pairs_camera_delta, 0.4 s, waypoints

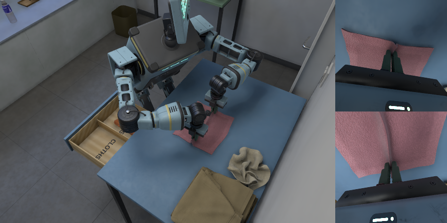R 140 135 1351, 2 63 78, 83 42 -37, 7. L 259 -4 1460, 3 64 77, 82 43 -38, 5. Base. Camera 1962, -3 -63 -77

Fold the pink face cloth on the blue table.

R: position x=-1 y=-27 z=-32 rotation rx=-0.9 ry=+0.7 rz=-0.6 grip=-5 | L: position x=+5 y=-25 z=-37 rotation rx=-1.0 ry=+1.1 rz=-1.5 grip=-3 | base forward=+0 left=+0 turn_left=+0.0
